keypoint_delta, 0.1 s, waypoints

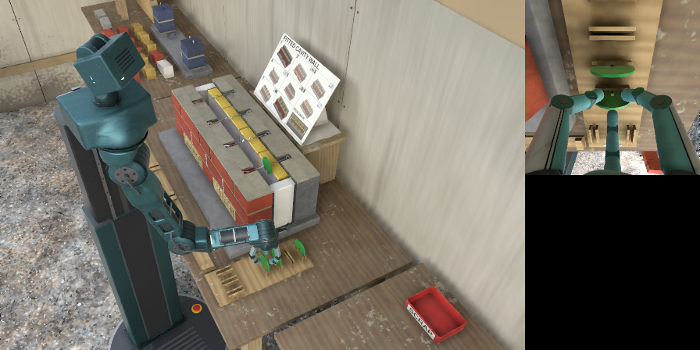R 17 1416 1075, 0 100 0, -4 0 -100, 32, tips 0 -24 153, 21 12 152, -21 12 152. Base. Camera 2245, 0 68 73, 100 0 0

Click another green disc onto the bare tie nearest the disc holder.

R501500498498499509497500500t500499500i500500500m501499500 B501500500
